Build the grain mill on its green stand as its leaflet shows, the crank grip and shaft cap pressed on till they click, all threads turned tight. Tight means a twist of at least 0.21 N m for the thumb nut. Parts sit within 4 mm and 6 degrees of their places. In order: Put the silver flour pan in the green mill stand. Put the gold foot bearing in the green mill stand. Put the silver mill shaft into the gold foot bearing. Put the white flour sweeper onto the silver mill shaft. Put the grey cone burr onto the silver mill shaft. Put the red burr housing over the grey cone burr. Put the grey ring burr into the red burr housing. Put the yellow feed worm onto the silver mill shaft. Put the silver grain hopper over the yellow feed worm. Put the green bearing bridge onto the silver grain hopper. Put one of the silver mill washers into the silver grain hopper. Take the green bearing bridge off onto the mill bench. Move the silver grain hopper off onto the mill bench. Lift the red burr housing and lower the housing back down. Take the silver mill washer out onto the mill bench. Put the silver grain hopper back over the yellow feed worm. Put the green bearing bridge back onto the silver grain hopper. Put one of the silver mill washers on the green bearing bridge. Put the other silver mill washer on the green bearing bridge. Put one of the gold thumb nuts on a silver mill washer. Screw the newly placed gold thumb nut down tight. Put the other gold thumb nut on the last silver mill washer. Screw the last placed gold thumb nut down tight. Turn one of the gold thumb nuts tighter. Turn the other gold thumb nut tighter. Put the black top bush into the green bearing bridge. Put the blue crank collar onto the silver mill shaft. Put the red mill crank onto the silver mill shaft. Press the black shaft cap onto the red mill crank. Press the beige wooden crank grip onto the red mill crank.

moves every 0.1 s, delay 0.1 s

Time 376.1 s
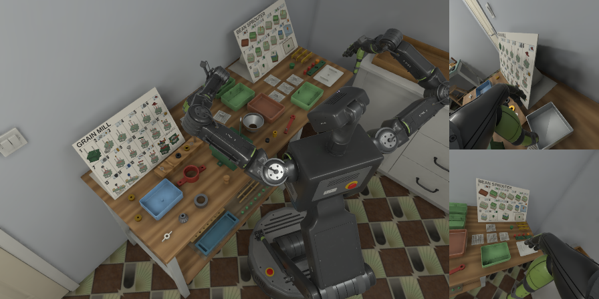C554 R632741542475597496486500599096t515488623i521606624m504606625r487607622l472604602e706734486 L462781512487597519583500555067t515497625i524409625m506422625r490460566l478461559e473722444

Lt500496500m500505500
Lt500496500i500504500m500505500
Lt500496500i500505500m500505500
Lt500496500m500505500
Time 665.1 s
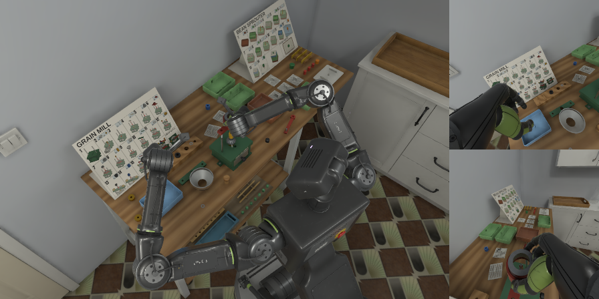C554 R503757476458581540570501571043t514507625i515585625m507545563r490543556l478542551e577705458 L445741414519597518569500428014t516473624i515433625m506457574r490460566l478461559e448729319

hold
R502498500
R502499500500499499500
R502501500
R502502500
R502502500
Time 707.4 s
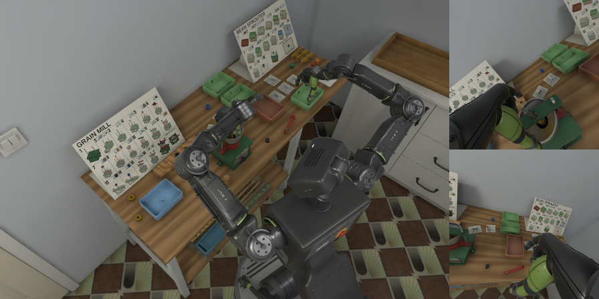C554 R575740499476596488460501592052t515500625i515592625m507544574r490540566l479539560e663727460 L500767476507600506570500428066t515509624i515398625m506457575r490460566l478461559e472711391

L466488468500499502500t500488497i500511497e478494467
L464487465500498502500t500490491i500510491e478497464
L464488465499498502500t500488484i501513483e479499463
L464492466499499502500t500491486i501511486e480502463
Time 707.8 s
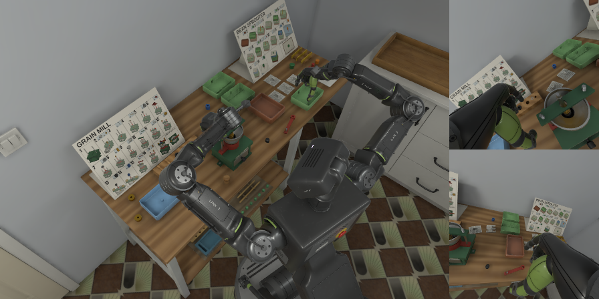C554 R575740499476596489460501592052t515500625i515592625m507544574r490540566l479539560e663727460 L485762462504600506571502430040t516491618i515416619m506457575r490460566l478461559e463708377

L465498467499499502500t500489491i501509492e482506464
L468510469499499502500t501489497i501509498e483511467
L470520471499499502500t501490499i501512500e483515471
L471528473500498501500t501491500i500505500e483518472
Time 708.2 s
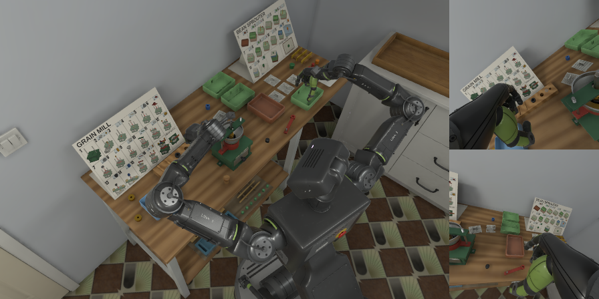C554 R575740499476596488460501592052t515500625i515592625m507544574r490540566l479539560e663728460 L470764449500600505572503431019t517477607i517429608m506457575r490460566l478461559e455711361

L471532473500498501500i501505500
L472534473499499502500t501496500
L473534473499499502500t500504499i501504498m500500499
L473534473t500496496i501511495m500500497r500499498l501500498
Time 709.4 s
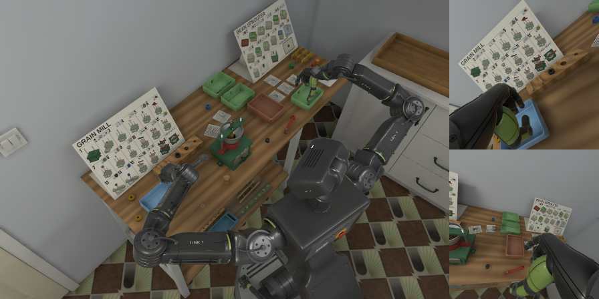C554 R575740499476596489460501592052t515500625i515592625m507544574r490540566l479539560e663727460 L446794426496600504574506433007t518469606i518437608m506457574r490460566l479461559e444732334

B500499501
B498492507
B494479519
B491465533
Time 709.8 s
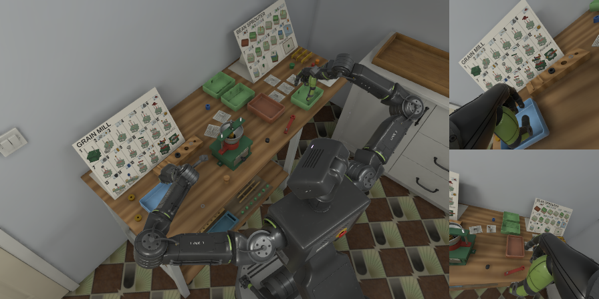C554 R574740499477597489459501591052t515500625i515592625m507544574r490540566l479539560e663727461 L446794425496600504575505434007t518469606i518437608m506457574r490460566l479461559e446732334

B489454543
B487448547
B487446549
B488449547
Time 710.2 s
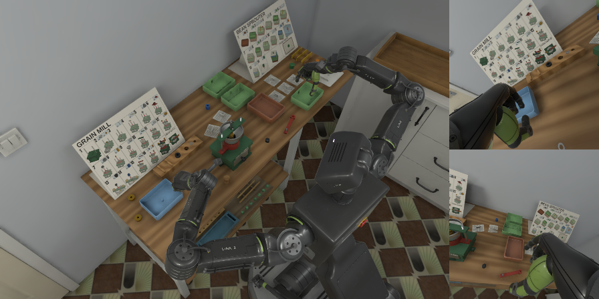C554 R578740506478596485447501585052t515500625i515592625m507544574r490540566l479539560e669728478 L460793416495600503583506445007t518469606i518437608m506457574r490460566l479461559e468731326

B490457541
B492469529
B495483516
hold
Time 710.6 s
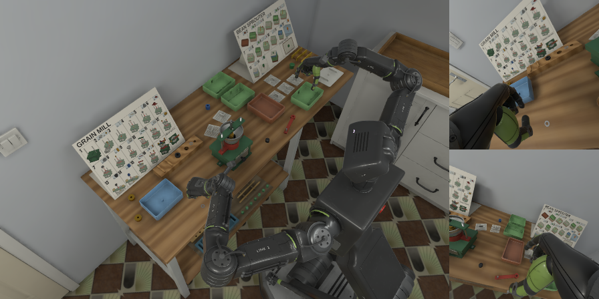C554 R579741513480596483438501578052t515500625i515592625m507544574r490540566l479539560e672727496 L472793410495600503589506454007t518469606i518437608m506457574r490460566l479461559e492732320

hold
hold
hold
hold
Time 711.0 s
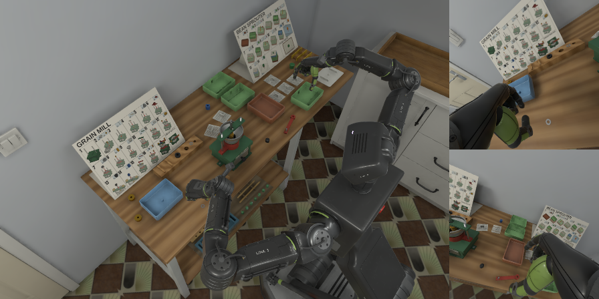C554 R577740512480597483438501578052t515500625i515592625m507544574r490540566l479539560e672727497 L471794408495600503589505455007t518469606i518437608m506457574r490460566l479461559e493732320

hold
hold
hold
hold
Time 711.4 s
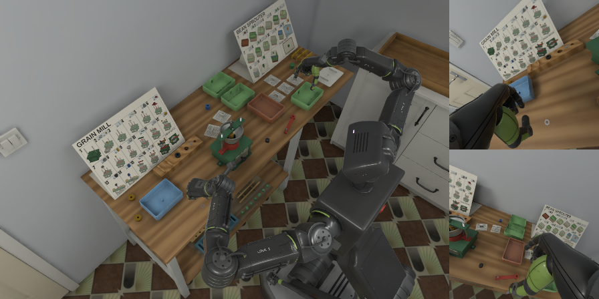C554 R578740512480596483438501578052t515500625i515592625m507544574r490540566l479539560e673728497 L472794409495600503589506454007t518469606i518437608m506457574r490460566l479461559e493732320

hold
L501509500e498506501
L501521501e495515503
L501530501
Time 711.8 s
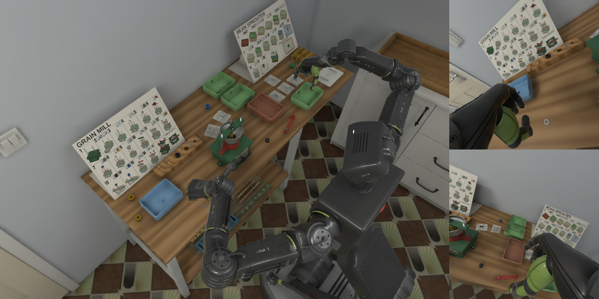C554 R578740512480596483438501578052t515500625i515592625m507544574r490540566l479539560e673728497 L472797409495600503589506454007t518469606i518437608m506457574r490460566l479461559e493733320

L501533501
L502531501
L501525500
L501513500
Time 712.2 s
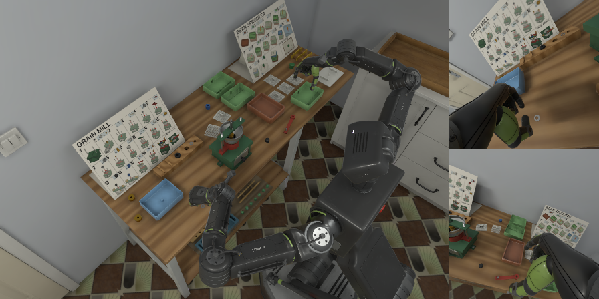C554 R578740512480597483438501578052t515500625i515592625m507544574r490540566l479539560e673727497 L472809410495600503589505454007t518469606i518437608m506457574r490460566l479461559e490739323

hold
hold
hold
hold
L500506499
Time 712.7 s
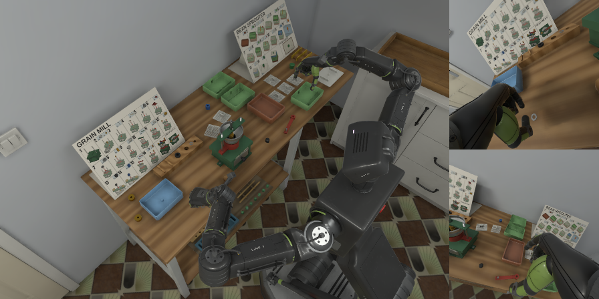C554 R578740512480596483438501578052t515500625i515592625m507544574r490540566l479539560e673727497 L472813410495600503589506454007t518469606i518437608m506457574r490460566l479461559e490741324

L500514499
L501517499e498511503
L501516500e498511503
L500512499e499510503
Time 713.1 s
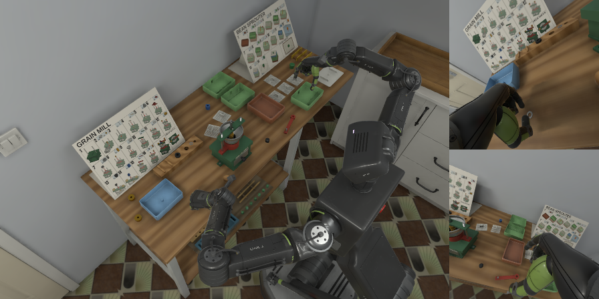C554 R578740512480597483438501578052t515500625i515592625m507544574r490540566l479539560e673727497 L472819410495600503589505454007t518469606i518437608m506457574r490460566l479461559e489743325

L500507499e499504502
L500503499e500503501
Le500501501
L501500499500499500500
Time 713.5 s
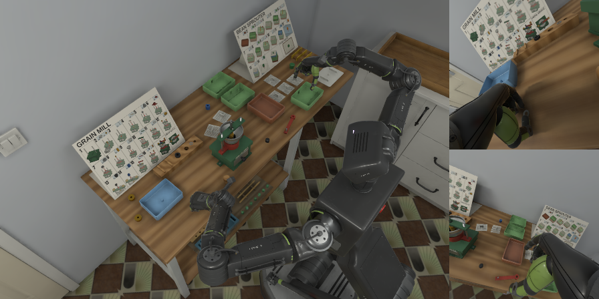C554 R578741512480597483438501578052t515500625i515592625m507544574r490540566l479539560e673727497 L472823410495600503589505454007t518469606i518437608m506457574r490460566l479461559e489745326

hold
L501500499
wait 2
L501500499
L501501499
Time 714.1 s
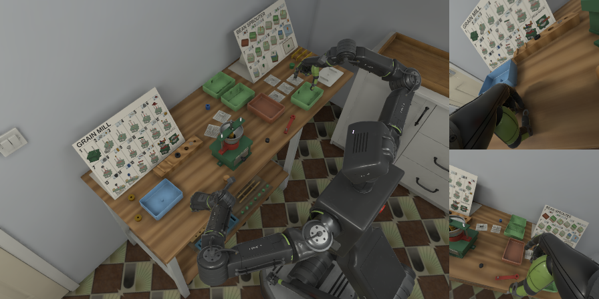C554 R578740512480597483438501578052t515500625i515592625m507544574r490540566l479539560e672728497 L472822410495600503589506455007t518469606i518437608m506457574r490460566l479461559e489746326

L501501499
hold
Lt500501500
L501500499
hold
Lt500496501i501505500
hold
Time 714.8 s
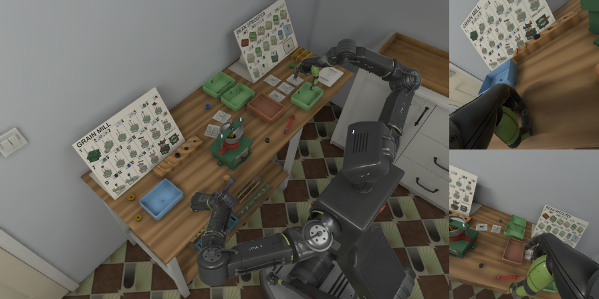C554 R578740512480596483438501578052t515500625i515592625m507544574r490540566l479539560e672728497 L472823410495600503589506455007t518469606i518437608m506457574r490460566l479461559e489746326

Li500505500
Lt500499500i500503500
Lt500500499i500503498m500500499
Lt501498498i501504497m500500497r500500497l500500497
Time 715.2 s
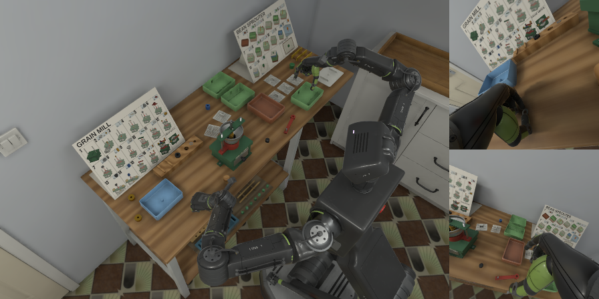C554 R578740512480596483438501578052t515500625i515592625m507544574r490540566l479539560e673728497 L473822410495600503589506455002t517466607i518441609m506457574r490460566l479461559e489746326

Lm500500497
Lt500496499i501505498m500500497r500500497
Lm500500497r500500497l501499498
hold
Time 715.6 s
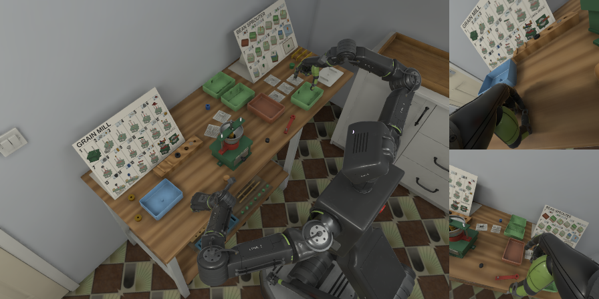C554 R578740512480596483438501578052t515500625i515592625m507544574r490540566l479539560e672728497 L473823410495600503589506455002t518466606i518441608m506457571r490460563l479461557e489746326

Lm500500497r500500497l500499498
hold
L500498499m500500497r500499498l500500498
L500495500
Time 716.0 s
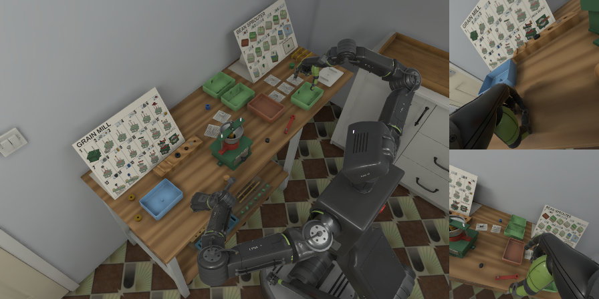C554 R578740512480596483438501578052t515500625i515592625m507544574r490540566l479539560e672728497 L473823410495600503589506455002t518467606i518441608m506457567r490460560l479459554e489746326

L501490501
L502485502t500496498m500499499r499499499l500499499
L503477507
L505469513
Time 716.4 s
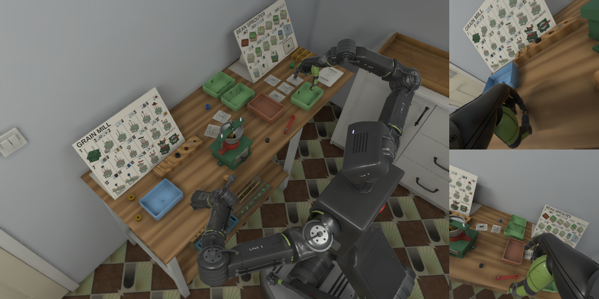C554 R578740512480597483438501578052t515500625i515592625m507544574r490540566l479539560e672728497 L473818411495600503589506455003t518467607i519442608m506456565r490458558l478459553e489745326

L508461519500499500500e498481515
L509456522e499476520
L510452524500499500500e500475521
L510452524e502474523
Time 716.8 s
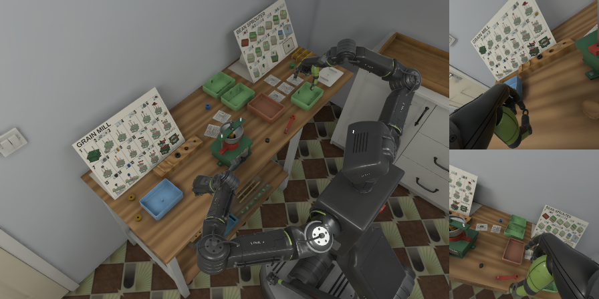C554 R578740512480597483438501578052t515500625i515592625m507544574r490540566l479539560e673727497 L476801419495600503590506456003t518467607i519442608m506456565r490458558l478458552e489737331

L510452524500499500500
L510453524500499500500
L510454524500499500500
L510456526500499500500
